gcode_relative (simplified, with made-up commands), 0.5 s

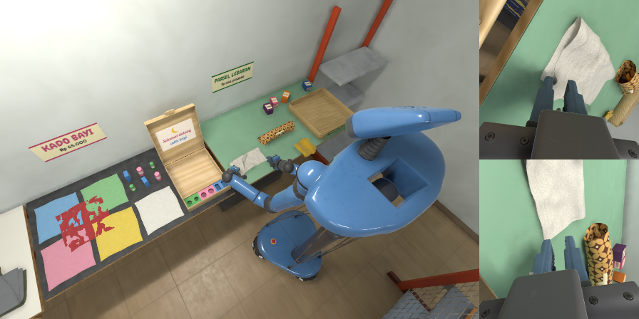R 507 6 903, 79 0 -61, 61 -1 79, 18. L 547 253 892, 36 -58 -73, 39 -62 68, 18. Base. Camera -121 746 2323, 43 -33 -84, -54 -84 5

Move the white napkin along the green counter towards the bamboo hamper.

T1 G91 G1 X5.1 Y12.5 Z28.2 A9.0 B9.6 C-10.3 S17.5
T2 G91 G1 X-8.3 Y12.8 Z15.3 A3.3 B0.2 C-0.4 S17.9
